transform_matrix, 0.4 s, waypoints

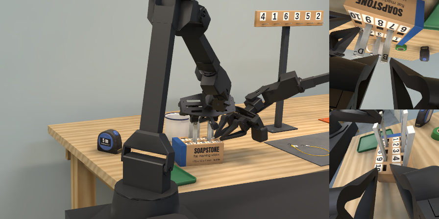R 431 89 71, -11 83 -55, 99 13 0, 24. L 432 170 131, 81 -10 -57, 13 99 1, 22. Camera -803 823 498, 89 -40 -24, -40 -91 3
right matrix: -0.074 0.991 -0.108 0.431 0.541 0.132 0.831 0.089 0.838 0.003 -0.546 0.071; gripper: 0.024
left matrix: -0.568 0.130 0.812 0.432 0.084 0.991 -0.100 0.170 -0.819 0.012 -0.574 0.131; gripper: 0.022

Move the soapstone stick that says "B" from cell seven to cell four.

right matrix: -0.074 0.991 -0.108 0.431 0.541 0.131 0.831 0.089 0.838 0.003 -0.546 0.071
left matrix: -0.566 0.128 0.814 0.432 0.078 0.992 -0.101 0.169 -0.821 0.006 -0.571 0.131; gripper: 0.006
